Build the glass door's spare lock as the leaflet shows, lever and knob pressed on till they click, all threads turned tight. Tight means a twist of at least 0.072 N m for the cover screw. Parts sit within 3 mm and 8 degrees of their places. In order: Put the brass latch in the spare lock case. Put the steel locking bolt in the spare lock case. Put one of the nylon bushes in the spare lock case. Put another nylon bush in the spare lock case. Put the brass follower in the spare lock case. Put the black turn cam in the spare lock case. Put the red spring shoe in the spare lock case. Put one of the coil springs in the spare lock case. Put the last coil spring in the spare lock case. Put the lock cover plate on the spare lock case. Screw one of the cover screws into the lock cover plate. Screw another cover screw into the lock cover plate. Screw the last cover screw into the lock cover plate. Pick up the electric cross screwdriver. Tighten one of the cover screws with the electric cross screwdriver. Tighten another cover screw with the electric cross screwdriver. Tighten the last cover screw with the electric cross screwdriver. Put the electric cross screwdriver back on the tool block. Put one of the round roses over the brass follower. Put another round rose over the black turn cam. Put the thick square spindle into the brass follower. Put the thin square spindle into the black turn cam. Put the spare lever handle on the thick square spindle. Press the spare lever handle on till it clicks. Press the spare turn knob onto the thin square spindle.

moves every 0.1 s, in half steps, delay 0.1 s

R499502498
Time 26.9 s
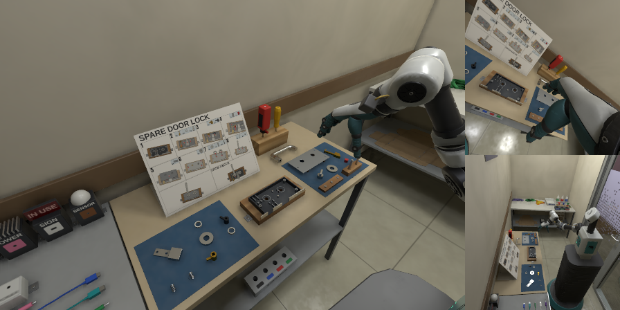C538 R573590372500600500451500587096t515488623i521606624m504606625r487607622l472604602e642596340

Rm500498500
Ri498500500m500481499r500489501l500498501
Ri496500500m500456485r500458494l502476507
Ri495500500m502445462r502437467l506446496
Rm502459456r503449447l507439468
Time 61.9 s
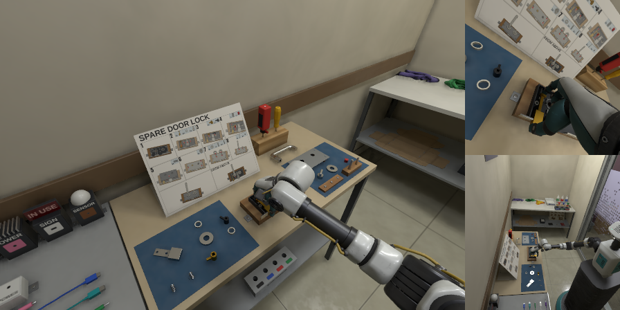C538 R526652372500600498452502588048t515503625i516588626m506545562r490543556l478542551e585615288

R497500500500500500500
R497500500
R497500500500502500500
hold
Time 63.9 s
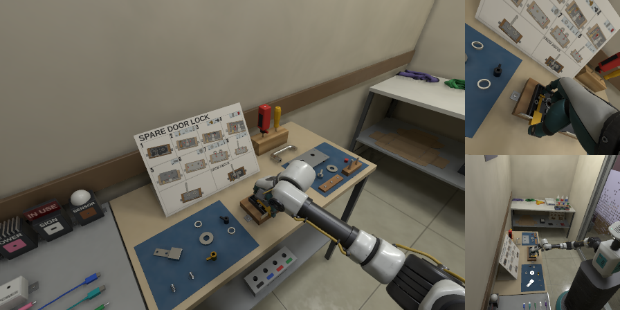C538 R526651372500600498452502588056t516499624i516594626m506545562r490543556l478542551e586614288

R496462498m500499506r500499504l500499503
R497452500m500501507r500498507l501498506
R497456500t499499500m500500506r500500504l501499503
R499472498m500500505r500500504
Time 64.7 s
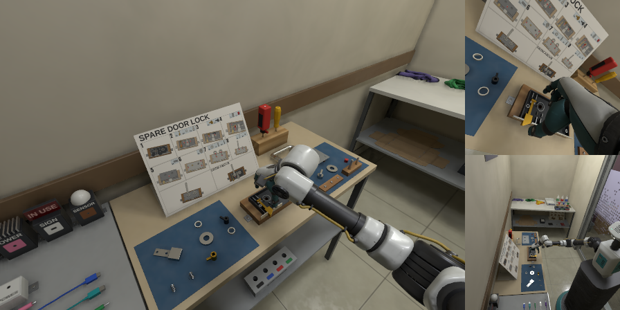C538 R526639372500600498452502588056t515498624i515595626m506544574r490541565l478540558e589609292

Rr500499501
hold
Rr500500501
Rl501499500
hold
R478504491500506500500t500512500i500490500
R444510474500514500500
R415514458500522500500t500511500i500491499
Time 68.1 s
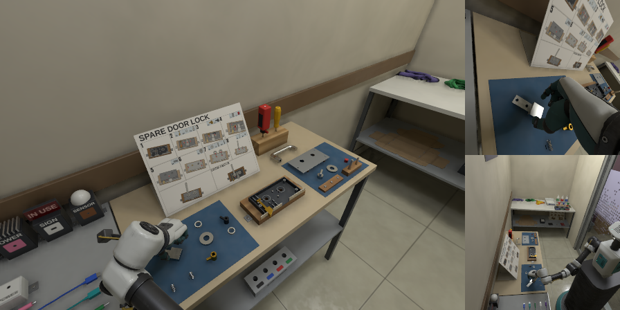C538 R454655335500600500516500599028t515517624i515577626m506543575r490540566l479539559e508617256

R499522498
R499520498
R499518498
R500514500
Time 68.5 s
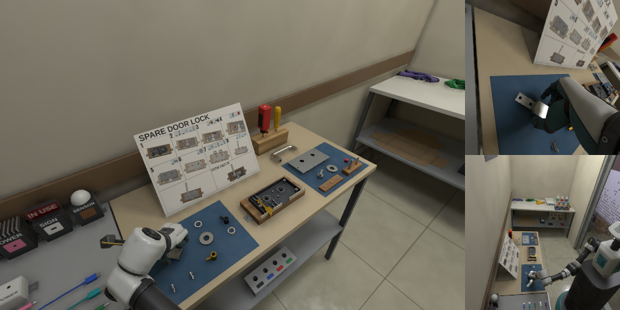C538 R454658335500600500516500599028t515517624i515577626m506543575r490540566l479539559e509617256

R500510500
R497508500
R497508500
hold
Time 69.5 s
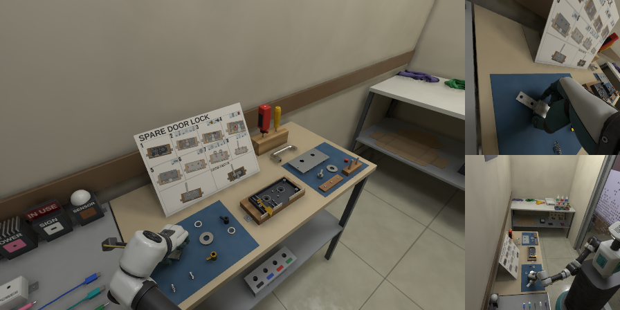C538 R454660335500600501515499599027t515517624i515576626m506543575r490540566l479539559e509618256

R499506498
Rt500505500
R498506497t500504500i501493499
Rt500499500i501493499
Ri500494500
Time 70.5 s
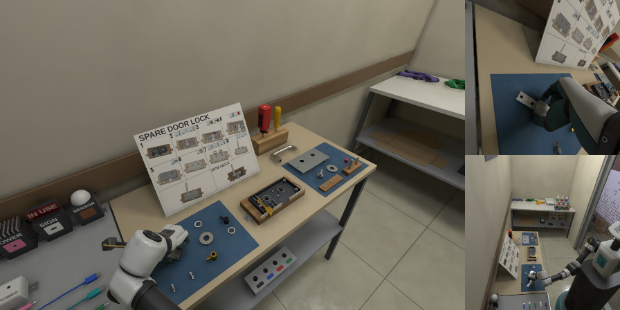C538 R454660335500600500515500599017t515524624i515567625m506543572r490540564l479539558e509618256

R499504498t501519495i502482494m500500497r500500497l501501497
Ri503482495m500500497r500500497
Rm500500497r500500497l500500498
Rm500500497r500500497l500500498
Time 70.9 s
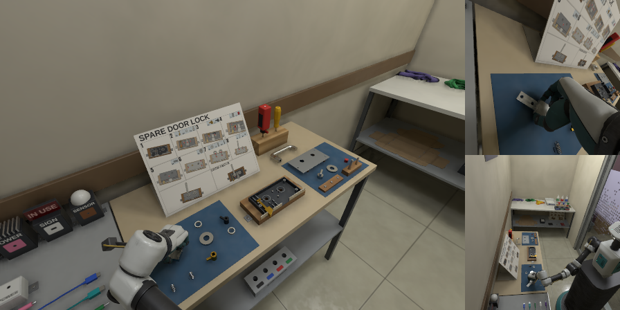C538 R454660335500600500515500599016t515524624i515567625m506543569r490540560l479539555e509618256

R499502498
R497496500m500500497r500501497l500501498
R497490500
R497476500t502519495m500500497
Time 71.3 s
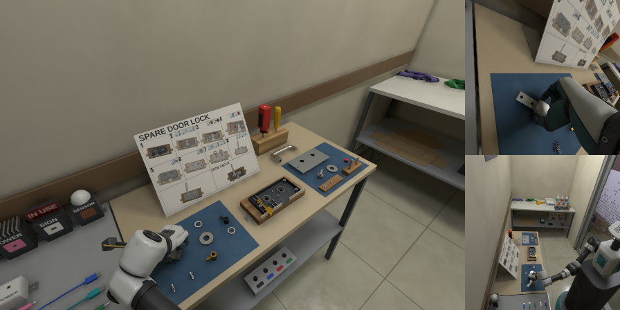C538 R454660335500600500515500599016t515524624i516567625m506544565r491541557l479540552e509618256

R500460500m500501498r499501499l500501499
R507430502500502500500
R519412509500504500500
R551432525500514500500m500501499r500502499l500501499
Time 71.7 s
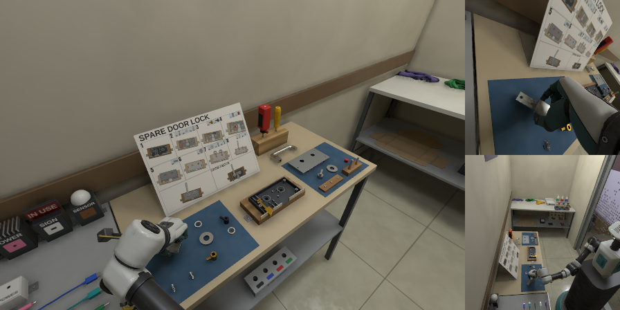C538 R455647336500600500516500599017t515524624i516567625m506544563r490542556l478541551e508616257

R582466541500522500500
R600494548500526500500
R603500549500528500500
R604502548499528498500
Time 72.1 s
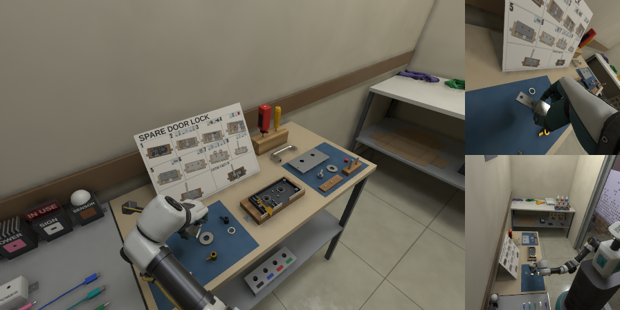C538 R474643345499600500533500595017t515524624i516567625m506545562r490543556l478542551e516620264

R603500549502528499500
R603500549502526499500
R603500549500526500500
R601500550499526498500
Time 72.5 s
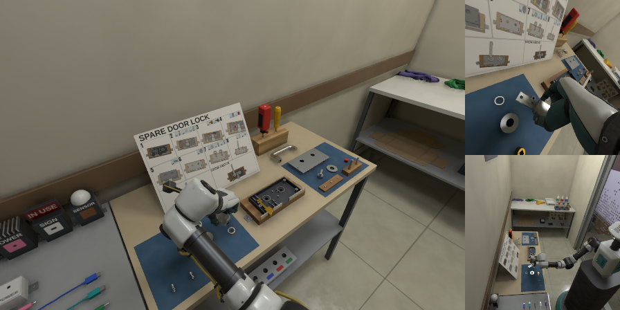C538 R493643355500600500548500588017t515524624i516567625m506545562r490543556l478542550e525622271

R601500550499526498500
R601500550502526499500
R604500548502528499500
R603500549500528500500
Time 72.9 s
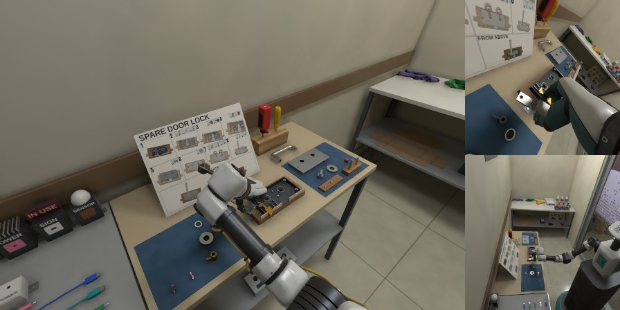C538 R513643365500600500563500577017t515524624i516567625m506545562r490543556l478542550e538621281

R603500549500528500500
R603500549500526500500
R596502546500524500500
R573508536502520499500
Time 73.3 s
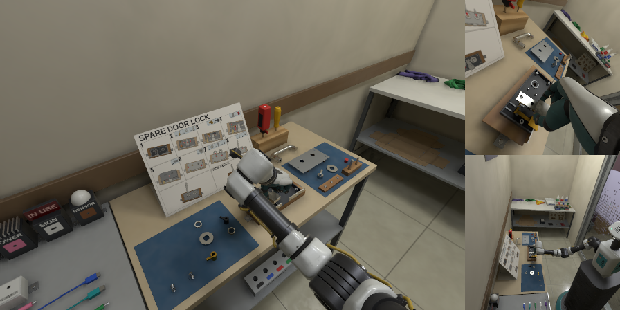C538 R537643377499600500578501562017t515524624i516567625m506545562r490543556l478542550e553615292

R545518521500512497500
R520524507500506497500
R506522501500502500500
R499514498
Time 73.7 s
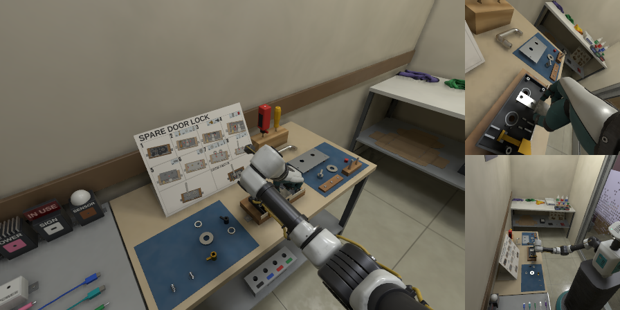C538 R543646381500600500582500557017t515524624i516567625m506545562r490543556l478542550e556614293

R496506498
hold
hold
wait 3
R499502498
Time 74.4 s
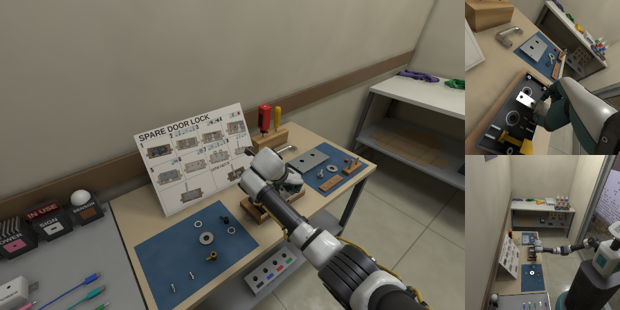C538 R543648380500600500582500557017t515524624i516567625m506545562r490543556l478542550e556614293

R500506497502500499500
R500508497
R500508497
R499508498
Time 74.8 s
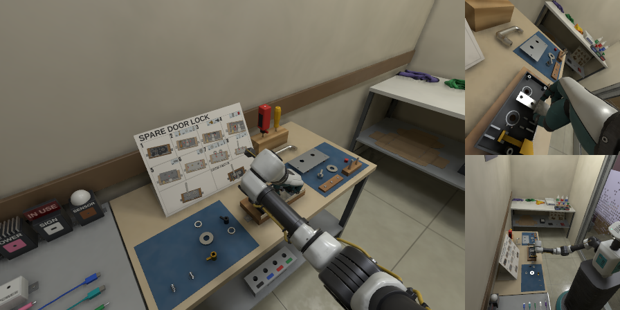C538 R543649380500600501582500557017t515524624i516567625m506545562r490543556l478542550e556615293

R499508498
R499508498
R499508498
R499508498
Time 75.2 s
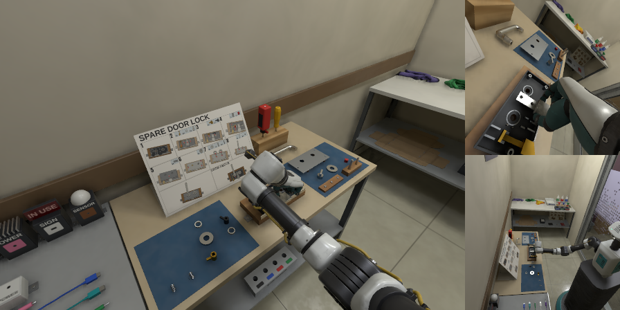C538 R544651380500600501582500557017t515524624i516567625m506545562r490543556l478542550e556615292

R499508498
R499510498
R499510498
R499510498
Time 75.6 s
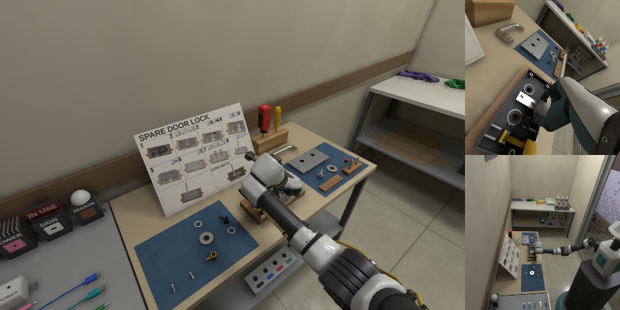C538 R543653380500600500582500557017t515524624i516567625m506545562r490543556l478542550e556616292

R499508498
R499506498
hold
Rt503519495
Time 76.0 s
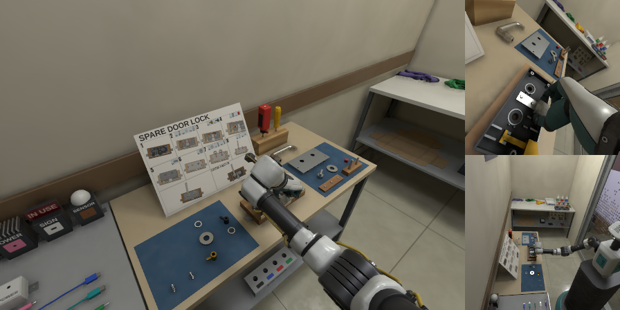C538 R544654380500600501582500557017t515524624i516567625m506545562r490543556l478542550e556616291

hold
hold
R499504498t501510498i501491498
Rt499500500i500499500
Rt500498500i500502500
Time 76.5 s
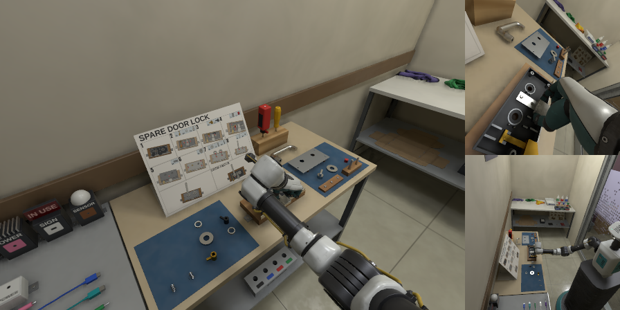C538 R544654380500600501582500557017t515524624i516568625m506545562r490543556l478542550e556616291

Rt500496500i500504500
Ri500503500
hold
R497502500t500496500
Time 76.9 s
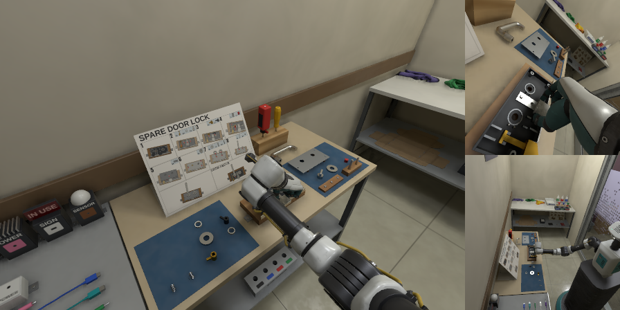C538 R544654380500600501582500557020t515523624i515571625m506545562r490543556l478542550e556616291

Rt500495500i500501500
R497500500
R496494498t500495501
R496488498t500494501
R496482498
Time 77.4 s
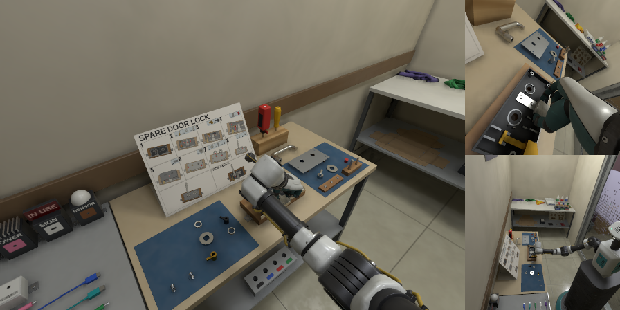C538 R544653380500600500582500557020t516523623i515572625m506545562r490543556l478542550e556616292

R497476500t499493501
R499476498
R500470500t500501500i500501500m500499504r500498504l500499503
R497462500t500503500m500498507
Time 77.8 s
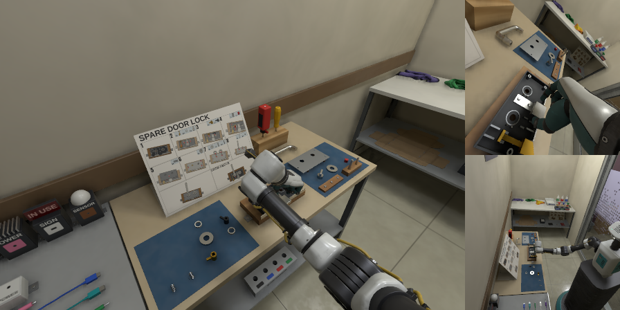C538 R544648380500600501582500558027t515517624i515572625m506545563r490543556l478542551e556615293

R499460498m500499508r500498507l501498506
R499466498i500501500m500499507r500500504l500499503
R499480498m500500505r500500504l501498503
R499492498l501499503
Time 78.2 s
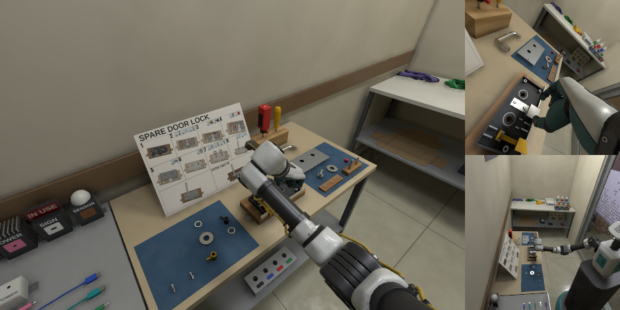C538 R544641380500600501582500557024t515519624i515573625m506543572r490541562l478540556e557613294

Rr500500502
Rr500500502
Rm500500501l500500501
Rr500499501
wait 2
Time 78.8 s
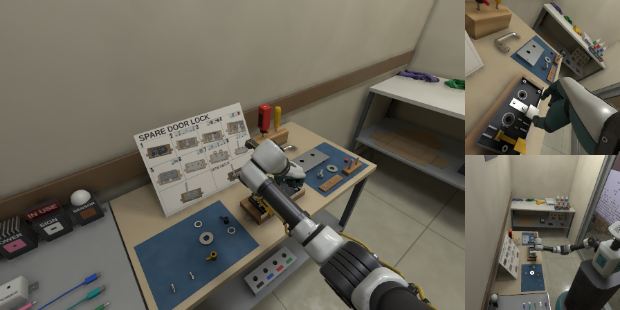C538 R544641380500600501582500557024t515520624i515574625m506543574r490541566l479539559e557613294

R455506489500474500500t500512500i500489500
R410510479500448500500
R387514471502434499500t500512500i500489500
R388512473502432499500t500504499i500496499m500500499
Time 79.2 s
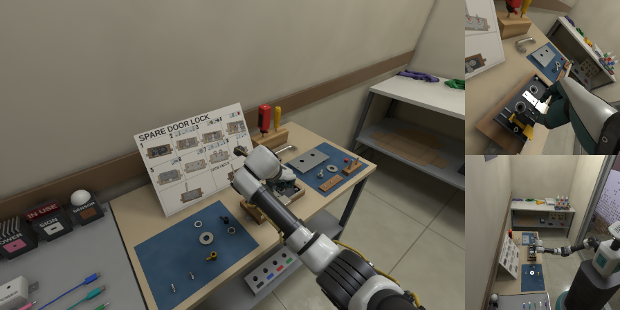C538 R532642377500600501567500575009t515529625i515564625m506543574r490540566l479539559e554616291

R391514473500434500500t500502500i500497500m500501500
R389512474500434500500t501504499i501495499m500500499
R387514474500432500500t501511497i502488497m500500497r500500497l500501498
R389514474500434500500t500502499i500498499m499500500r499500500l500501500
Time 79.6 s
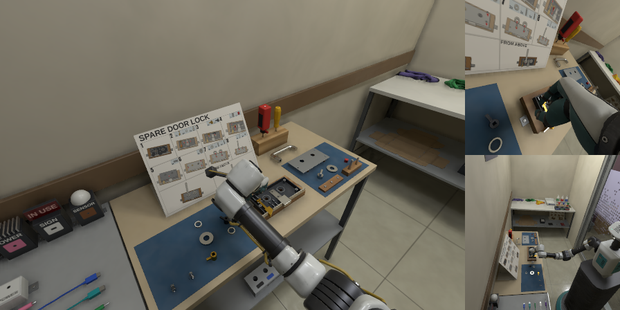C538 R507645371501600501519499598000t516536623i517556624m506544573r490540565l479539559e545622283

R391514473498434501500t500507498i500494498m500500499r500500499l500500499
R388514473498434501500t499494502i498507502m500500502r500500502l500500501
R389514474500434500500i499506502
R392514475500436500500
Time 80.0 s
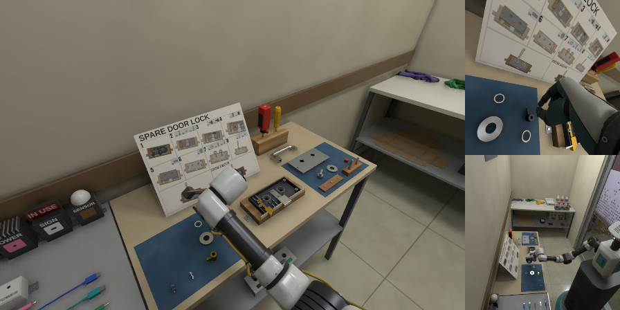C538 R485647365501600500473500596000t515536624i516558625m506544574r490540566l478539559e536622279

R413510479501446502500
R435508483500460503500
R459506488498474501500
R472504493500484500500
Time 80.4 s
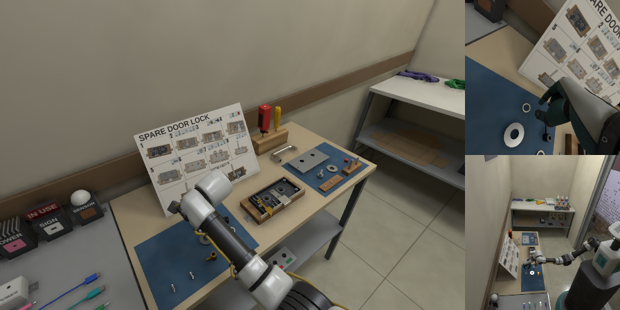C538 R472649362500600500447500585003t515533624i516560625m506544574r490540566l478539559e531620278

R485504496
R493502498500498500500
R499502498
hold
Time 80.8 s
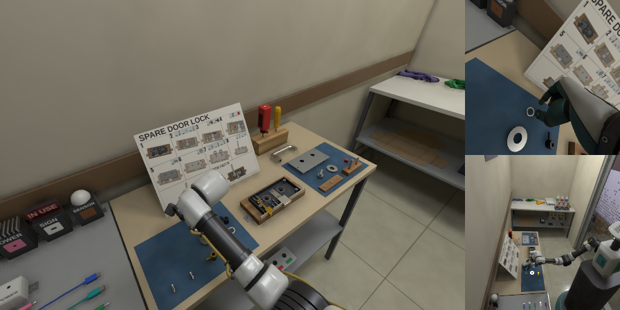C538 R469649361500600500443500582003t515533624i516560625m506544574r490540566l478539559e529619278

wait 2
R502512499
R503524498
R503532498
R502528496
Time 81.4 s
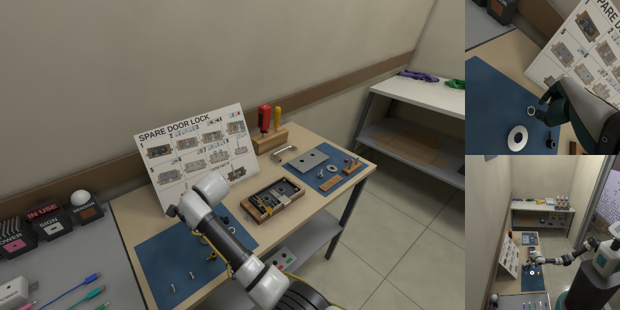C538 R470651361500600500443500582003t515533624i516560625m506544574r490540566l478539559e529619278

R500526497
R499522498
R499518498
R499516498
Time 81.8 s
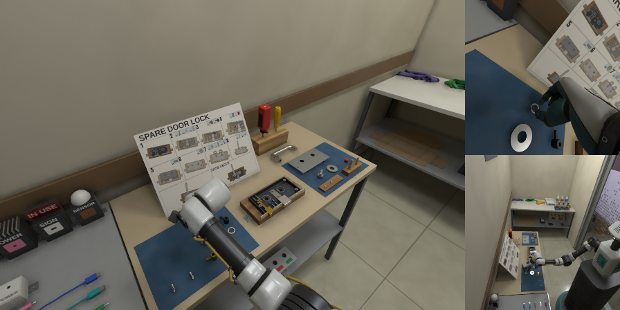C538 R470656361500600500443500582003t515533624i516560625m506544574r490540566l478539559e530620277

R499514498
R497512500
R499510498
R499506498
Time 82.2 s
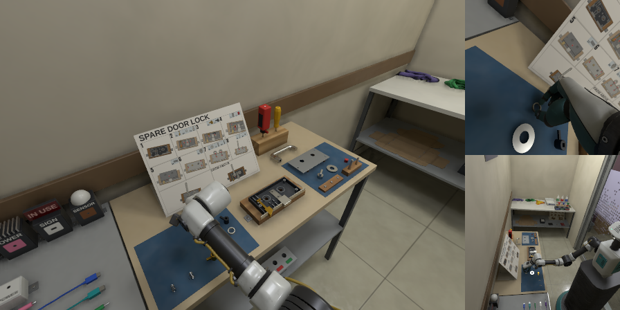C538 R470659361500600500443500582003t515533624i516560625m506544574r490540566l478539559e530621277

R499504498
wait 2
Rt500505500i500496500
hold
Rt500505500i500495500
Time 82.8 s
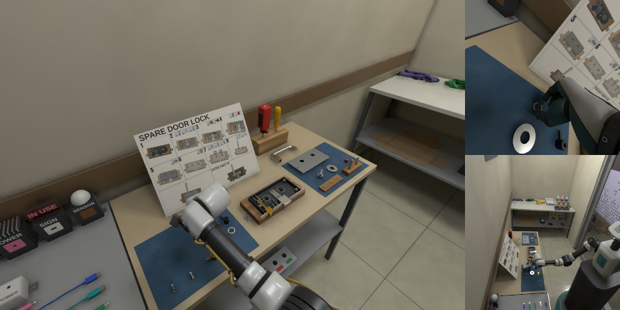C538 R470659361500600500443500582003t515534624i516559625m506544574r490540566l478539559e530621277

Rt500505500i500499500
Rt500505500
Rt501502499i501496499
Rt501506497i502491497m500500498r500500498l501500499
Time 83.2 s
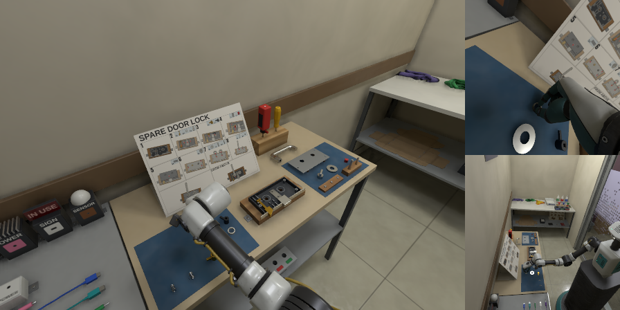C538 R470659361500600500443500582000t515539625i516558626m506544574r490540566l478539559e530621277

Rt501510496i502487496m500500497r500500497l501500497
Rt501512496m500500497
Rt501512496i502487496m500500497r500500497
Rm500500497r500500497l500500498
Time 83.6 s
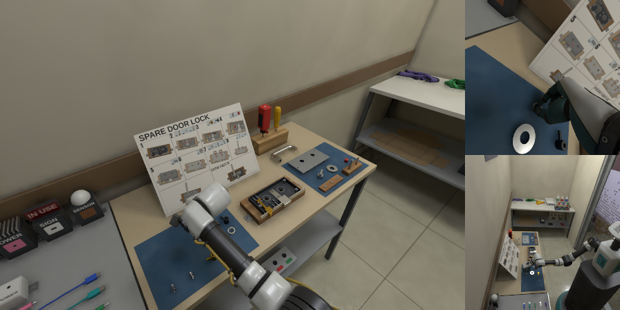C538 R470659361500600500443500582000t515538625i516557626m506544571r490540563l479539556e530621277

Rm500500497l501501498
Rm500500497r500500497l501501498
R499500498m500500497l500501498
R499496498m500500497r500501497l500500498
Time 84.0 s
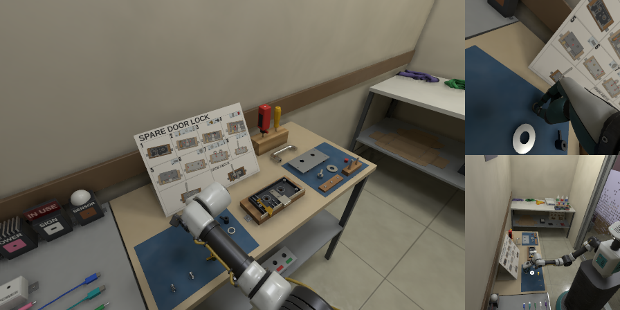C538 R470659361500600500443500582000t515538625i516556626m506544567r490540560l479540554e530621277

R499490498t501510497i501489496m500500497l500500498
R499480498t501506498i501493497l500501498
R500468500t501505498i501494498r499502499l500501500
R510444503m500500501r499501500l500500501
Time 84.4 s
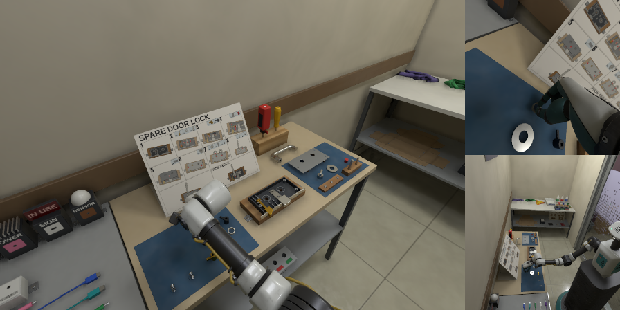C538 R470655361500600500443500582000t515537625i516556626m506544564r490541557l479541552e530620277

R526428508m500500502r500500501
R557446520l500499501
R587478531498498501500
R603500536t500506498r500500501
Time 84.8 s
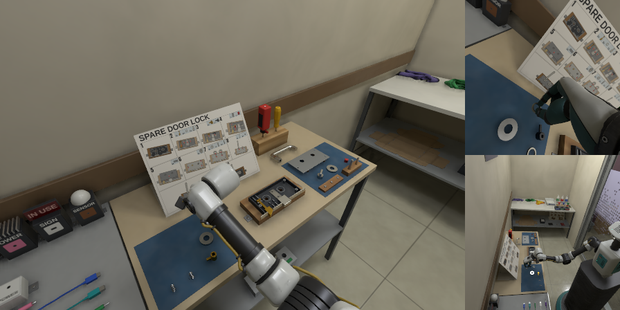C538 R478645364500600500443500582000t515537624i516556626m506544566r490541558l478540553e534620281

R604502538500500503500l501500501
R603502536500500503500
R603502536m500500501
R603502536498500501500
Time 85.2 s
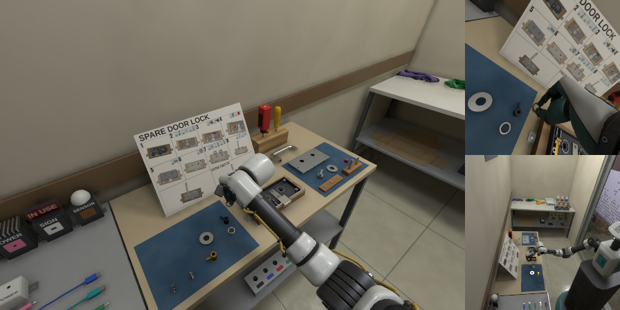C538 R500645372499600500442500581000t515538624i516556626m506544566r490541559l479540554e554619288

R603502536
R605502535498500501500
R599502534498500501500
R576510526
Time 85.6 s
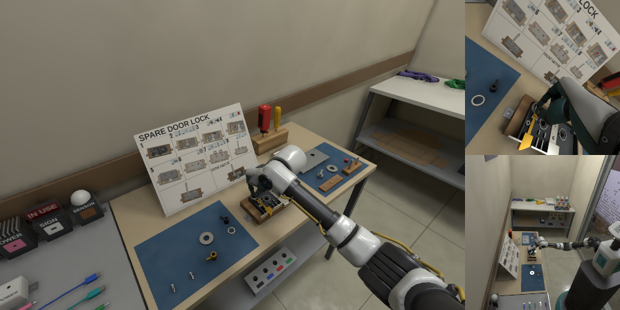C538 R523645381498600498442500581000t515538624i516556626m506544567r490541559l479540554e579611294

R549520516
R519526506
R506524501
R497516500
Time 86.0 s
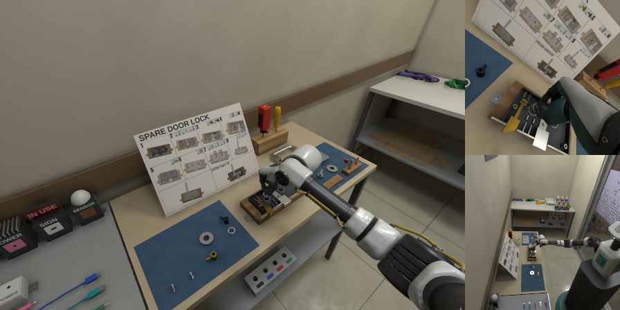C538 R530648383497600498442500581000t515538624i516556626m506544567r490541559l479540554e584609294

hold
R497502500
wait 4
R499502498
R499506498
R500510500500502500500
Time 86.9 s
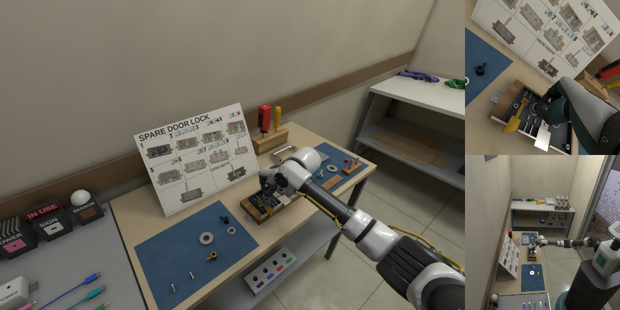C538 R530650383497600498442500581000t515538624i516556626m506544567r490541559l479540554e583609294

R500510500
R499510498
R499508498502500499500
R499508498
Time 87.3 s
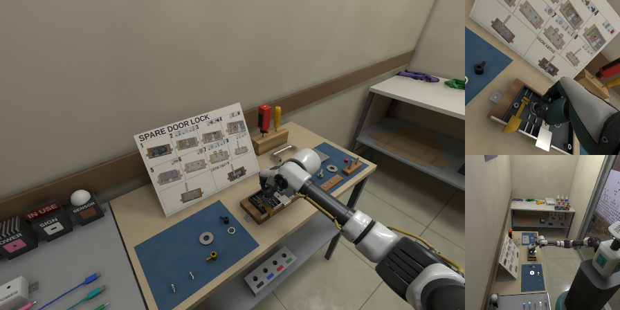C538 R530651383497600498443500582000t515538624i516556626m506544567r490541559l479540554e583610294

R497508500
hold
R499504498
R499504498t501507498i501493497
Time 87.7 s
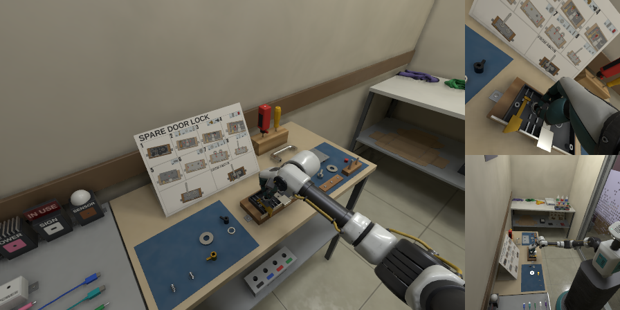C538 R530652383498600499443499582000t514537624i516556626m506544567r490541559l479540554e582610293

Ri501494498m500500499
Rt502506499
hold
Rt501504499i500497499m500500502r500500501l500500501
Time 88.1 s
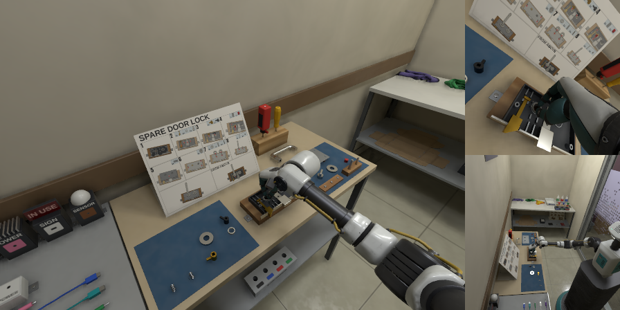C538 R530652383498600499443499582000t514537624i516556626m506544566r490541559l479540554e582610293

Rt501499499i500501499m500501504r500498503l501499503
Rt501496500i500504500m500501505r500497504l501498503
Ri500505500r500498504l501498503
Rt500496500i499505500m500500502r500500502l500500502
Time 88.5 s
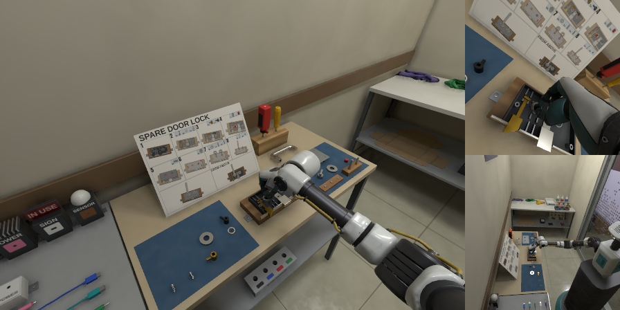C538 R530653383498600499443499582001t515536624i516558625m506545571r490539563l479538557e582610293

R499502498t500496500i499504500m500500502r500501501l500500502
R499494498i499501500r500501501
R499486498t500499500m500499502r500501502l500500501
R497478500t501506499i501496499m500499500r500501501l500501500
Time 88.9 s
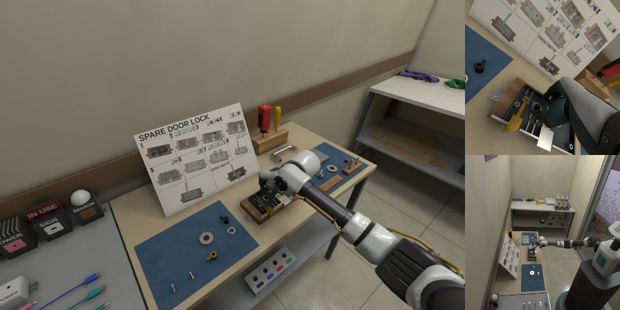C538 R530652383498600499443500582006t515532624i515561625m507545573r490540565l479538559e583610293

R497474500t501511498i501491498m500499497r500501498l500501498
R497462500t500501500i500499500m500499500r499500500l500500501
R499452498t500502499i500497499m500499500r500500499l500500499
R499454498t499494502i499505502m500500502r500500502l500500501
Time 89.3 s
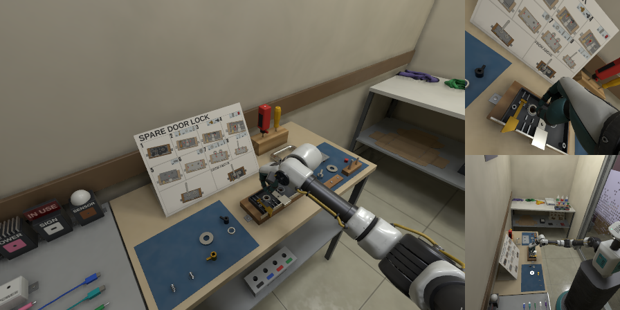C538 R530644383498600499443499582000t515538623i516557624m507543573r490540565l479539559e585607295

R499470498r500500501l500500501
R497484500m500500501
Rt500498500i500501500
hold
